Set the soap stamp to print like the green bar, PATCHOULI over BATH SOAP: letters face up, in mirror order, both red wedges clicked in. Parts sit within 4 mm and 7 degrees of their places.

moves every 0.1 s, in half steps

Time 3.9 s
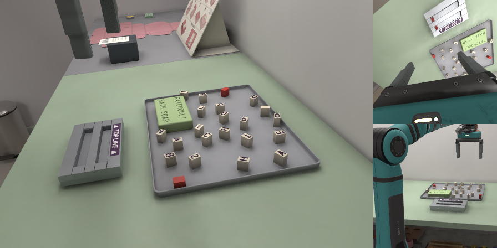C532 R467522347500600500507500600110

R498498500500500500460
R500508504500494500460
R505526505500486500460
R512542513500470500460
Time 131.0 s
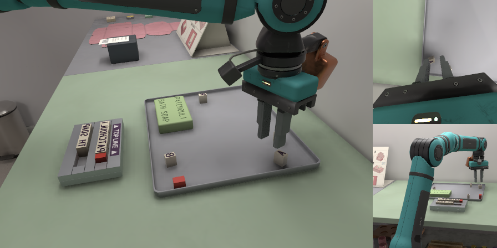C532 R532573351499600500443500582026

R542522497500472498500
R518510498
hold
hold
hold
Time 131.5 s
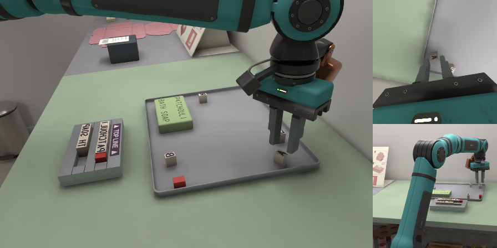C532 R536575351500600500437500577026

hold
R498506500
R498514500
R498526500
R498530500
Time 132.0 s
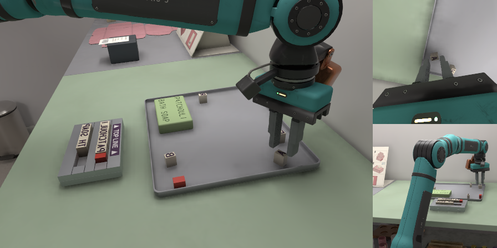C532 R536577351500600500437500577026

R498524500
R500510500502500500474
hold
R498498500
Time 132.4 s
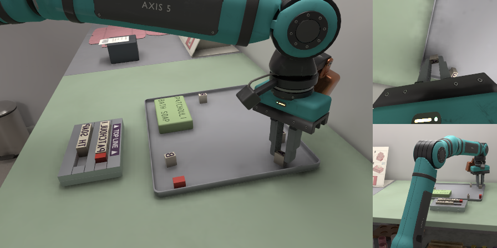C532 R536580351500600500437500577019

hold
R498494502
R498476502
R496456502
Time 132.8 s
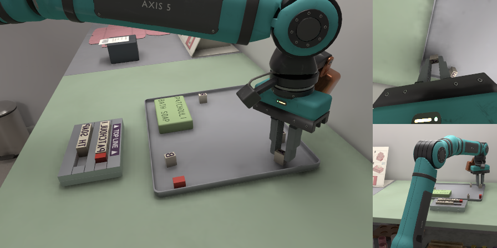C532 R536579351500600501437499577019

R484438502498508498500
R468432502498518500500
R438440504500538500500
R412456507500556500500
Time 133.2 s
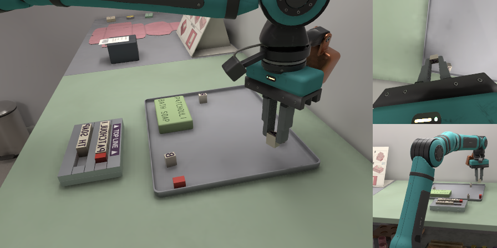C532 R530569351500600500448500585019

R380474509500574500500
R356486512500588500500
R344494511500596500500
R338496510500600500500
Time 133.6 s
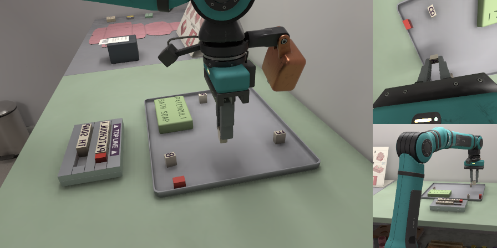C532 R507567353500600500496500600019

R340498510500600500500
R338498510500602502500
R340496512500602502500
R338496512500602502500
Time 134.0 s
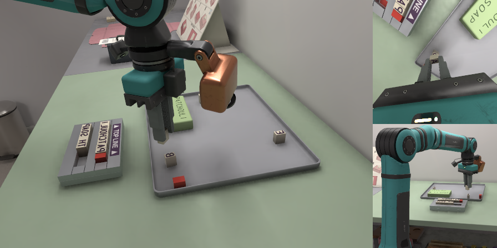C532 R480567354500600501552499585019

R338498512500600502500
R340500512498598502500
R352502510498592502500
R370506510498582502500
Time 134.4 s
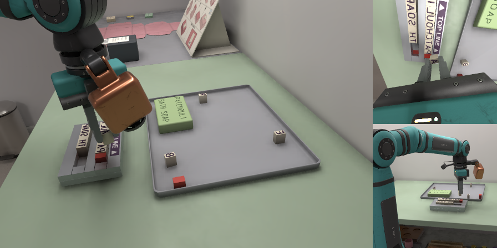C532 R454567356500600500590500544019

R396512507500566502500
R422514506500548502500
R454512504500528500500
hold
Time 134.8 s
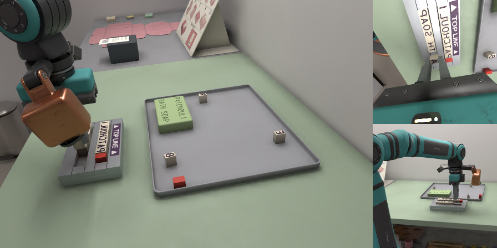C532 R442570357500600500598500518019

R494500501500504500500
hold
hold
hold
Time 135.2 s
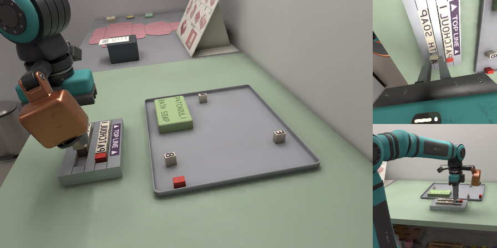C532 R442570357500600500599500517019

R496512500
R496524502
R496534502
R498532502
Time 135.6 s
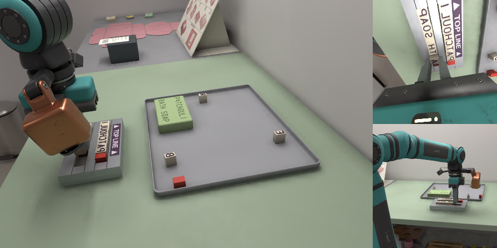C532 R441574357500600500599500517019

R498526502
R499518504
hold
R496504502500500500510
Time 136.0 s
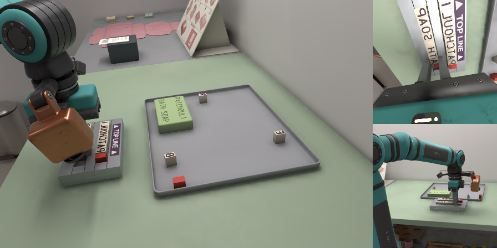C532 R441577358500600500599500517019

R498500500500500500507
hold
R498498500
R498496500
R498482500
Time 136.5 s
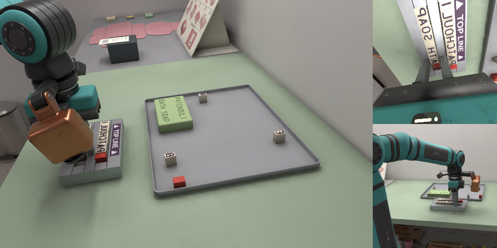C532 R441577357500600500599500517026

R500466500
R512458499500498500500
R530460496500496500500
R562468494500492500500
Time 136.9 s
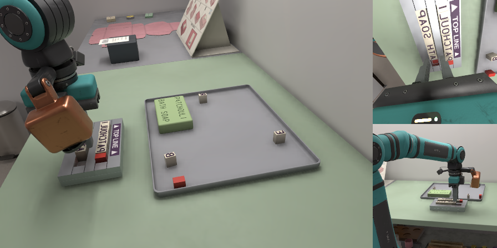C532 R443572357500600500598500518026

R592478491500490500500
R625488486500486500500
R647498484500484500500
R649508483500482500500
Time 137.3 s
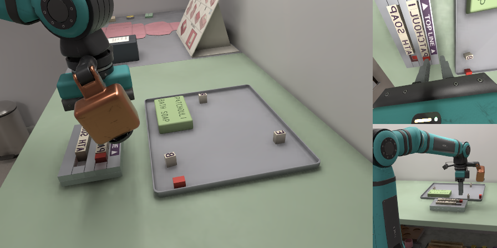C532 R462569355499600500597501525026

R635516485500484498500
R607524489500488498500
R578528492500492498500
R546522496500494498500
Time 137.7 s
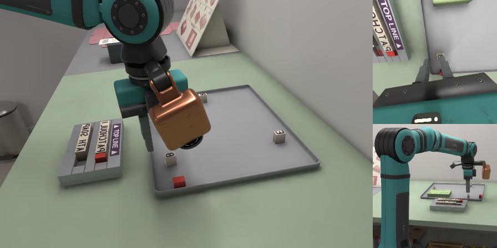C532 R482573353499600500595501533026

hold
hold
hold
R498498500
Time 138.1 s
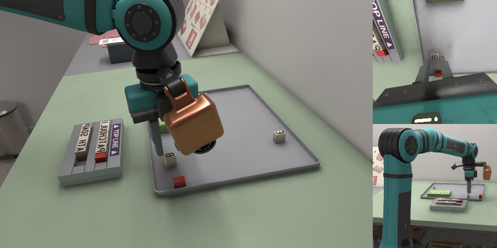C532 R485575353500600500594500534026

hold
R498502500
R498510500
R498522500
R500532500
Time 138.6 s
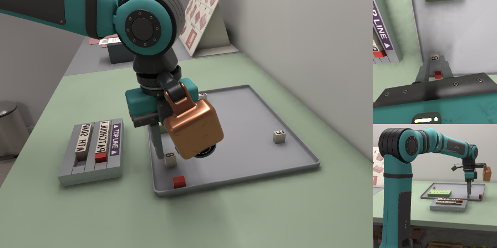C532 R485577353500600500594500534026

R498530500
hold
R498506500500500500474
hold
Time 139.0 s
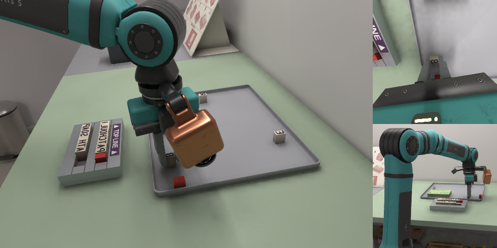C532 R485580353500600500594500534019

hold
hold
R498486502
R498466502
R490444501
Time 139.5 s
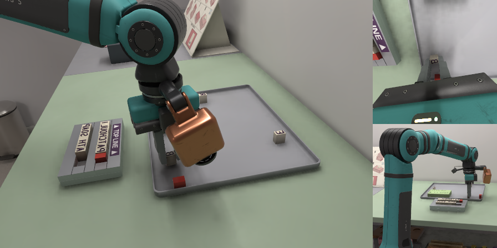C532 R485579353500600500594500534019

R478432501500502500500
R452436500500506500500
R422448502500510500500
R389466502500512500500
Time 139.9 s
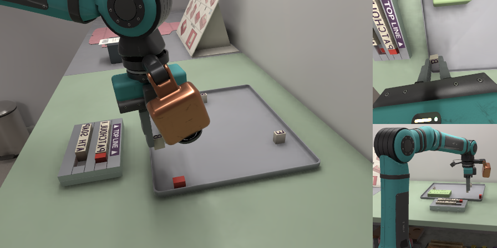C532 R479569353500600500595500531019

R361482503500516500500
R349494503500518500500
R353504504500518500500
R375510503500514502500
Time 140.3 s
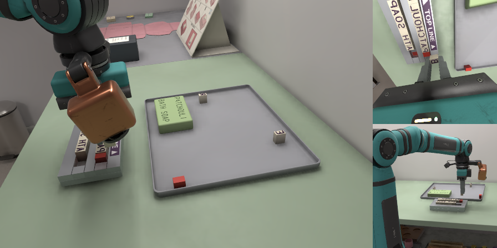C532 R455567353501600500598499522019

R404516502500510502500
R438514502
R466508500500504500500
hold
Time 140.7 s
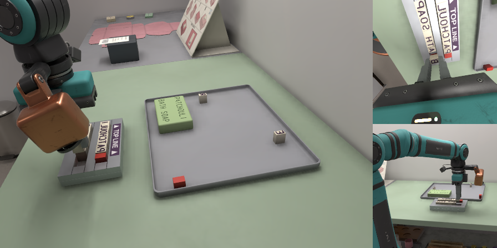C532 R442570353500600501598500518019

hold
R498498500
hold
R498500500
R498512502
R498526502
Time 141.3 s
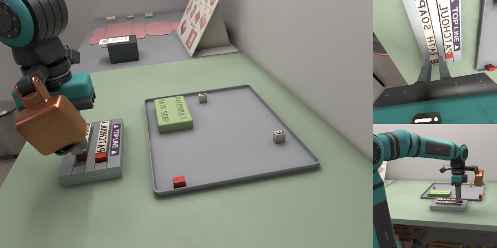C532 R442571353500600501599500517019

R499534504
R497532504
R497526504
R497518504
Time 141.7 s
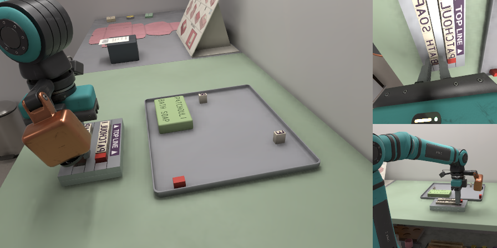C532 R442576354500600500599500517019

R498512502
R498504502500500500510
R498500500500500500507
hold
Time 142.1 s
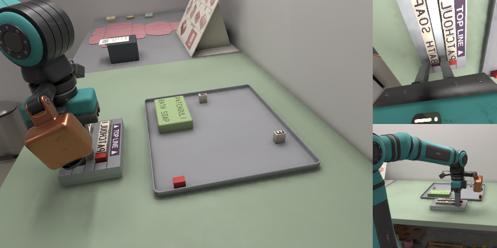C532 R442577354500600500599500517026

hold
R498496500
R498482500
R500466500
R510458497
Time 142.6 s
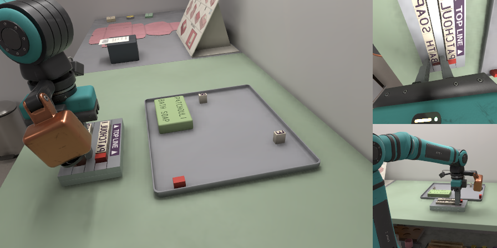C532 R442576354500600501599500517026

R525460491
R550470480
R575478471
R602488461
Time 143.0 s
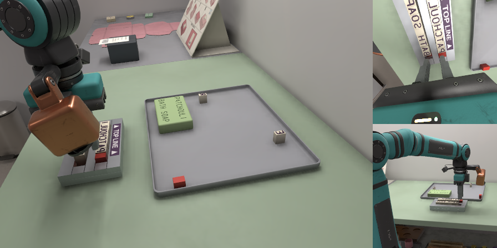C532 R449570352500600501599500517026

R621492455
R633498451
R635502449
R625508452
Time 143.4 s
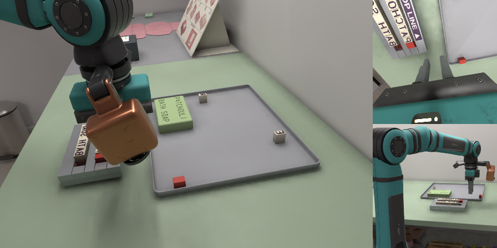C532 R470569344500600501599500517026

R612516458
R587524467
R564528476
R537522487
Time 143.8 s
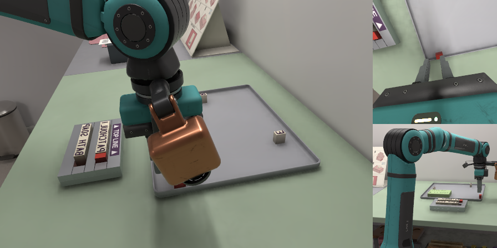C532 R487573338500600501599500517026

hold
hold
hold
R498506500
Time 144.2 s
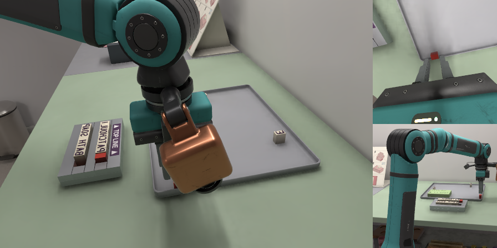C532 R489575337500600501599500517026

R500514500498498500500
R500526500
R500530500
R498524500
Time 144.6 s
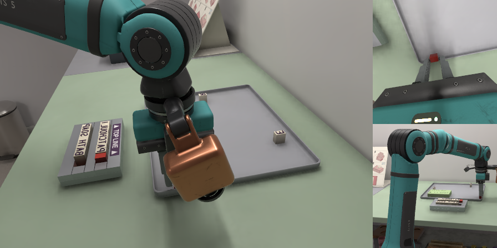C532 R489579337500600500598500518026

hold
hold
hold
R498496502500500500474
hold
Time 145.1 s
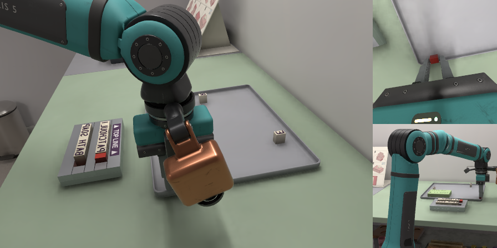C532 R489580337500600500598500518026

hold
hold
R498486500
R498466500
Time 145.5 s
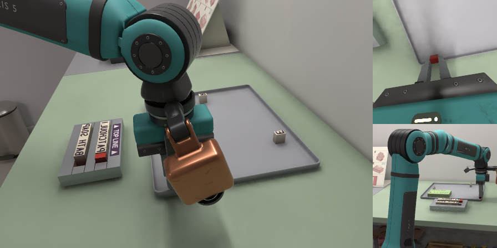C532 R489580337500600500598500518019

R492446503
R481434506
R461438513
R436448520
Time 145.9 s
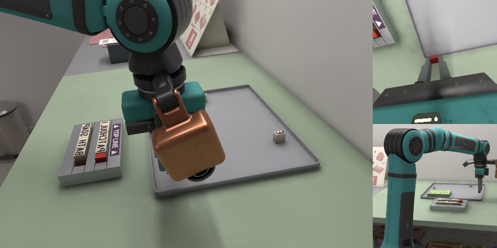C532 R486570338500600500598500518019

R409464527
R384480537
R370492540
R362498543
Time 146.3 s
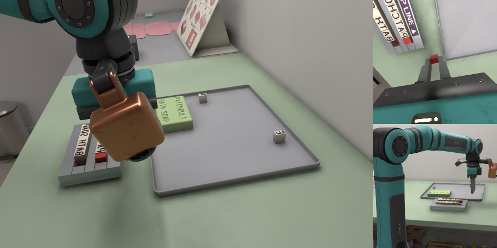C532 R467567343500600500598500518019

R368502541500502500500
R378506537
R399510531
R420514524
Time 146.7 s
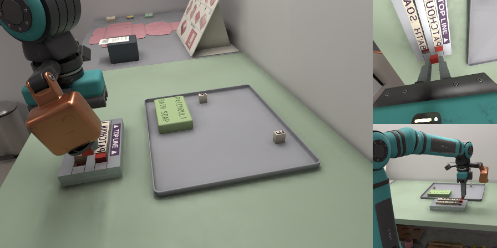C532 R447568349501600500599499517019

R448512517
R471508508
hold
R496500500
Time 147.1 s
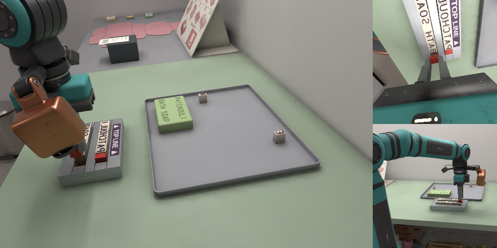C532 R443570351500600500599500517019

hold
hold
R498512502
R498524502
R498532502
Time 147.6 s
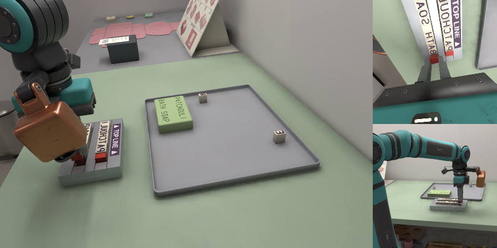C532 R443572351500600500599500517019

R498530502
R498524502
R498520500
R498514500
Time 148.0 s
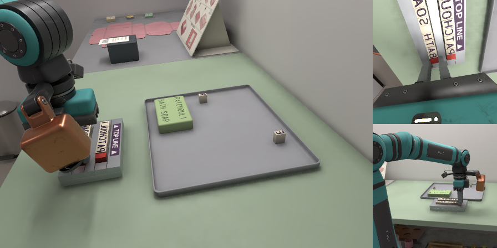C532 R443577351500600500599500517019

R498514500
R498512500
R498516500
hold
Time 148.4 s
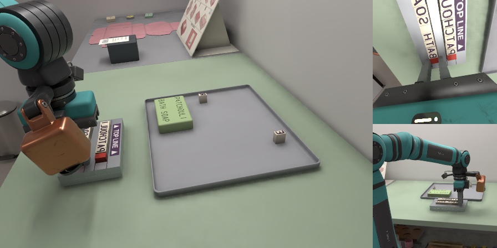C532 R442577351500600500599500517019

hold
hold
R498504502
R498496502
R498494502
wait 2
R498494502500500500510
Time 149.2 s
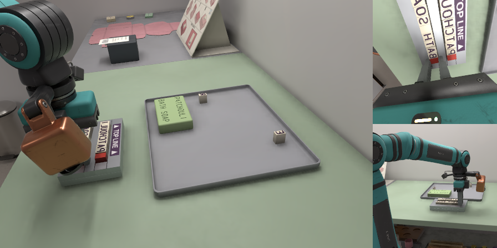C532 R443577351500600500599500517019

R498494502500500500507
R498492500
R498482500
R498466500
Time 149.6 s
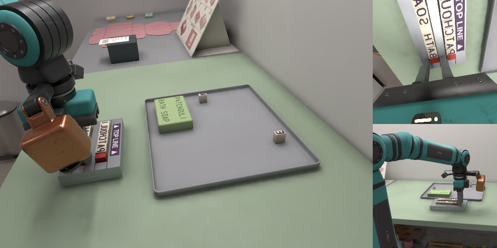C532 R442576351500600500599500517026

R499440504
R499416512500500500534
R501398524
R503388538500500500540
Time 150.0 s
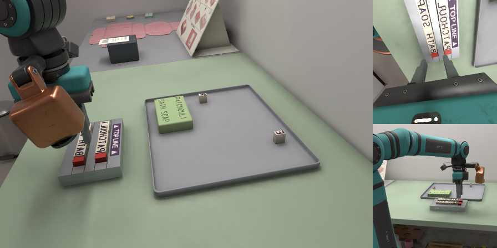C532 R443564353500600500599500517051

R506394546500500500539
R506406550502500500540
R505428544502500500521
R502448534
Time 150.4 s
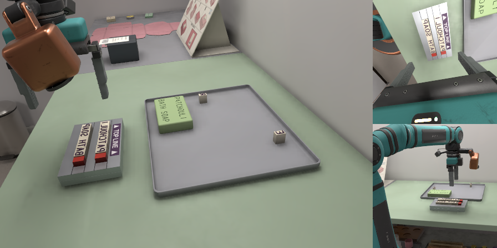C532 R444548360500600500599500517110

R500470520
hold
hold
hold
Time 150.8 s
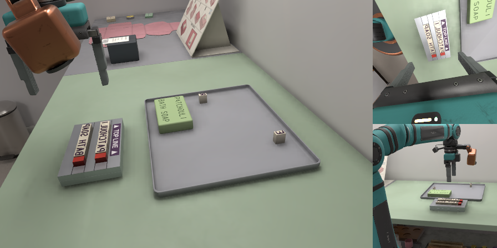C532 R444545363500600500599500517110

hold
hold
hold
hold
